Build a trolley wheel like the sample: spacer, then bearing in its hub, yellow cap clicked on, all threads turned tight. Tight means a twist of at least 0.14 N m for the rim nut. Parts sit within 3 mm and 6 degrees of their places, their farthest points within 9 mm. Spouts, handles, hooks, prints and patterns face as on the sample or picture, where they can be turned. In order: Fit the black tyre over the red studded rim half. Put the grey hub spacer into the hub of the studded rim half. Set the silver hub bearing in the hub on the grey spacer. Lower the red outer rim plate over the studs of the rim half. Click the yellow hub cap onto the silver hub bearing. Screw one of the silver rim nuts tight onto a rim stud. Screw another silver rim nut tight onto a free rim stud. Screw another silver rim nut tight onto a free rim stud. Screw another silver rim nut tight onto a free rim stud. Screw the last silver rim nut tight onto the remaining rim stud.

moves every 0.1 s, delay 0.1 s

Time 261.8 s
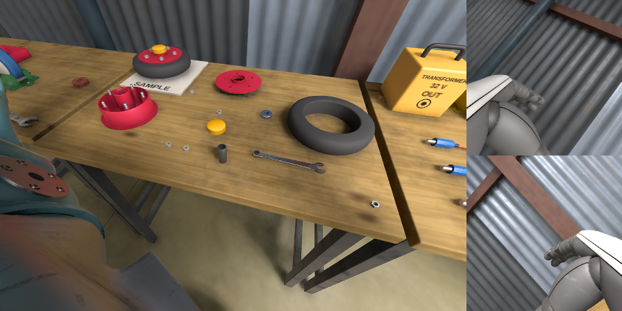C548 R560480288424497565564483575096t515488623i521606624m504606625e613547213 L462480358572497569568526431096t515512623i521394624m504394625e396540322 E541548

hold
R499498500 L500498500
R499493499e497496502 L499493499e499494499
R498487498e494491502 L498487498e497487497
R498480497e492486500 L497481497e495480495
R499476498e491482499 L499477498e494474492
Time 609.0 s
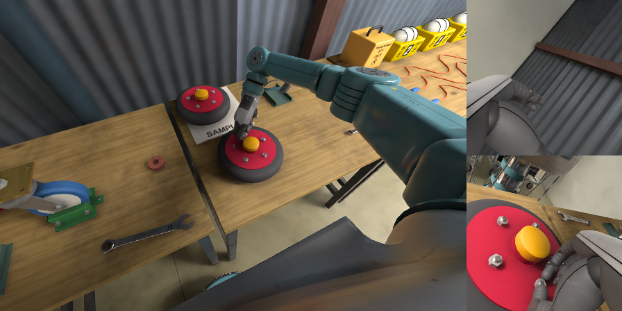C554 R509623362499600499447499415002t518534606i518559608m507543574e562562332 L362479272466497594591526533096t515512623i521394624m504394625e378525178 E475554

R502501501501547499500t501511494i502488494m500500498e552501489
R502500501500556499500t502515492i503485492m500500497
R502500501500557500500t502515491m500500497
R502501501500553501500t503516490i503485491m500500497
R502501501500547501500t503514492i503487493e533489487
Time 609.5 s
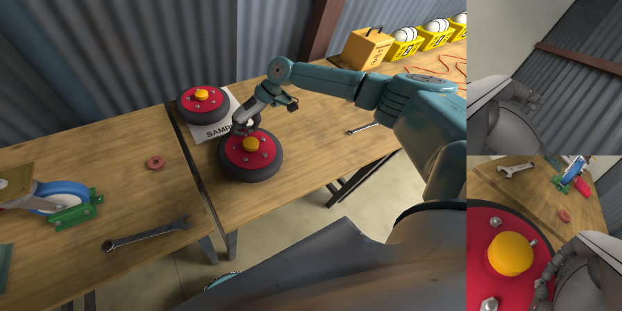C554 R510623363501600500402501482001t517535606i518558608m506543571e583562327 L362480272466497594591526533096t515512623i521394624m504394625e378525178 E475554

R501501501500532501500t501506497i501494497m500500499
Rt500499500i499500500m500500502
R500501501500491500500t500498500i500501500
R500501500500471500500t500498500i500502500
R499501499500458500500i500502500
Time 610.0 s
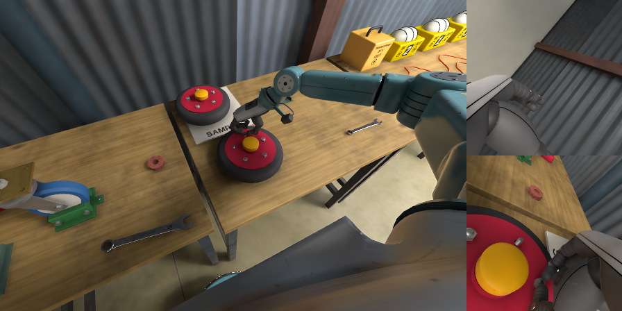C554 R510623363501600500400501507002t517534606i518559608m506543571e591559323 L362479272466497594591526533096t515512623i521394624m504394625e378525178 E475554

R499500499500450501500
R499500499500445500500i500501500
R499500499500443500500e442499517
R499499499500449500500
R500498499500469500500t500499500m500500501
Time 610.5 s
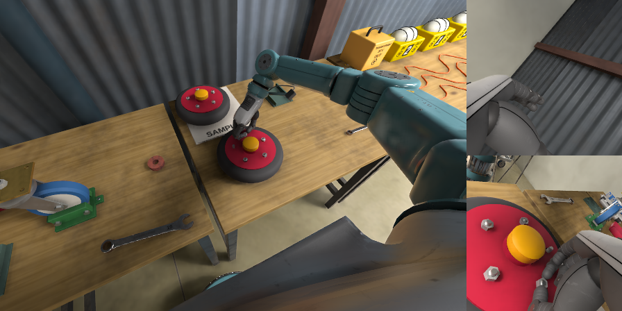C554 R510624362500600500433499425004t517533606i518561608m506543572e571563330 L362479272466497594591526533096t515512623i521394624m504394625e378525178 E475554

Rm500500502
hold
R500501501m500500502
hold
hold
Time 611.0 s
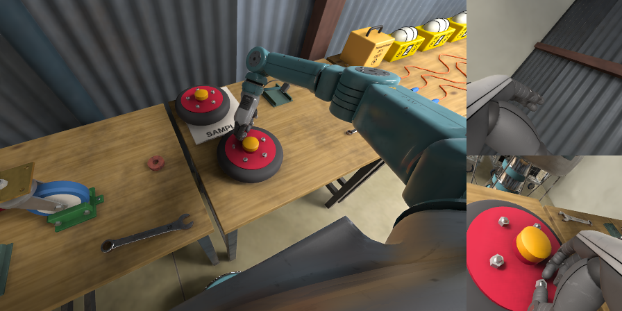C554 R509624362500600500448499415005t517532606i518562608m506543574e562562332 L362479272466497594591526533096t515512623i521394624m504394625e378525178 E475554

R500500500500504500500
R500499500500509500500
R500500500500513500500
R500500500500514500500t501501500i500499500
R501500500500509500500
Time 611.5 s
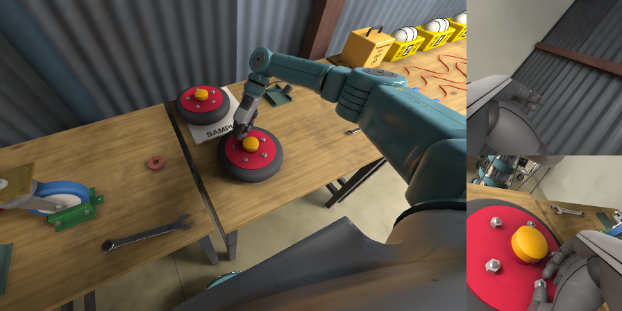C554 R509623362500600500437500422005t517532606i518562608m506543574e565562332 L362479272466497594591526533096t515512623i521394624m504394625e378525178 E475554

Rt501507497i501494497m500500499
R500500501500513500500t500503500i500497500m500501500
R500501501500531500500t500504498i500495498m500500499e533498492
R501501501500544500500t501512494i502489494m500500497
R501501501500548500500t502519488i504482488
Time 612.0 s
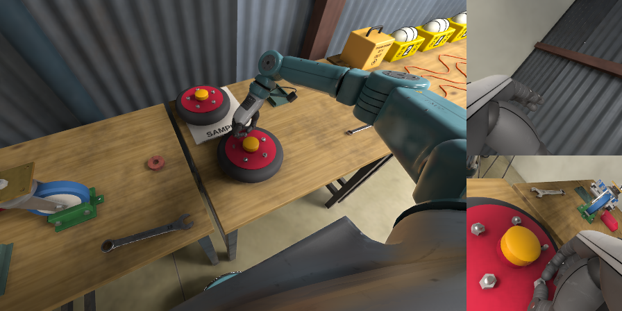C554 R510624363500600500415500448001t518535606i518559607m506543573e574563330 L362480272466497594591526533096t515512623i521394624m504394625e378525178 E475554

R501501501500547500500i504481487m500500497
R502501500500545500500t502520487i504480487m500500497
R501500500500535501500t501511494i502489494m500500499
R500500500500519501500t500499500i500499500m500500501
R500501500500498500500i500501500m500500502
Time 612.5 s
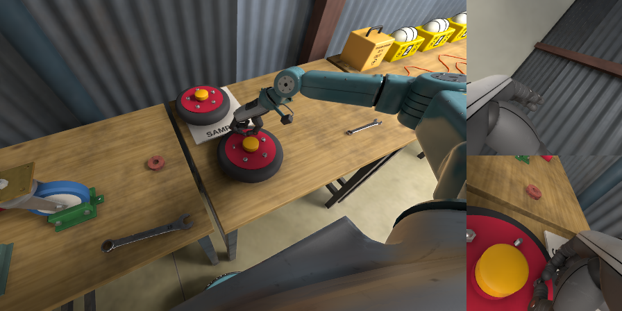C554 R510623363500600500402500518000t518536606i519559608m506543569e592560323 L362480272466497594591526533096t515512623i521394624m504394625e378525178 E475554

R499501500500476499500t500498500i500502500
R499501499499461500500t500498500e476505512
R499500499499452501500
R499499500500446501500i500501500m500500501
R498499499500443500500
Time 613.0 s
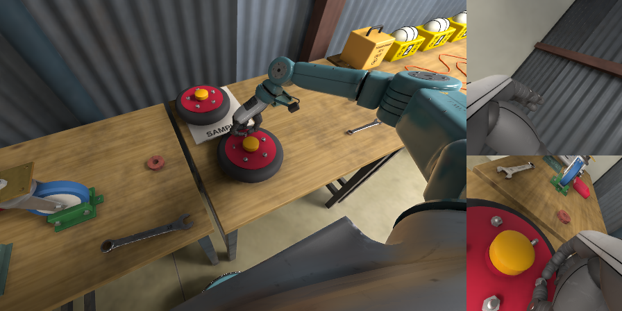C554 R510623363500600500407500463004t518534606i519561608m506543571e584561327 L362479272466497594591526533096t515512623i521394624m504394625e378525178 E475554

R498499499500445500500t499502501i499500500m500500503
R499499499500462500500t500502499i500498499
R500500500501485499500t500509496i501491496m500501500
R501501501501516499500t500499500i500496500m500500501e517497498
R501501501500541499500t501507496i501494497m500500499
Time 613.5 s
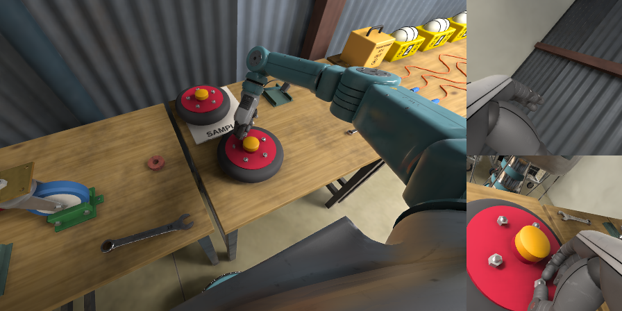C554 R509623362500600500445500416001t518535606i518559607m506544573e562562332 L362479272466497594591526533096t515512623i521394624m504394625e378525178 E475554

R502501501500554499500t502515491i503487492m500500497
R502501501500557500500t503521487i504482487m500500497
R502501501500553500500t503520488i504482488m500500497e547492484
R502501500500548500500m500500497
R501501500500539501500t501513493i502488493m500500498
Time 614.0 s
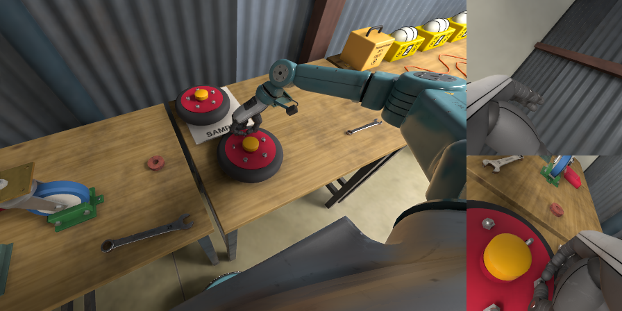C554 R510623363501600500400501491000t518536606i518559608m506543570e586561326 L362479272466497594591526533096t515512623i521394624m504394625e378525178 E475554

R500501500500523501500t500502499i500498499m500500501
R500501500500503501500t500499500i500501500
R500501500500480500500t500498500i500502500
R499501500500464500500t500497500
R498500499500453500500t500498500
